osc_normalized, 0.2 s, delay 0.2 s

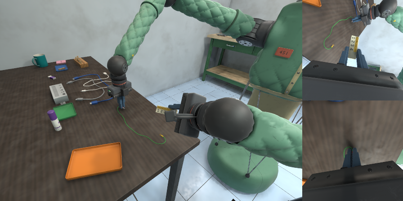R 858 -494 23, 1 0 -100, -99 -11 -1, 3. L 853 -180 159, -22 -83 -51, -59 -30 75, 24. Camera 1161 53 454, -57 -61 -55, -74 67 1

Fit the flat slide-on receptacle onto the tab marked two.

[-0.002, 0.087, 0.155, -0.031, -0.064, 0.151, 0.99, -0.004, -0.001, 0.004, 0.000, 0.000, 0.000, 1.00]
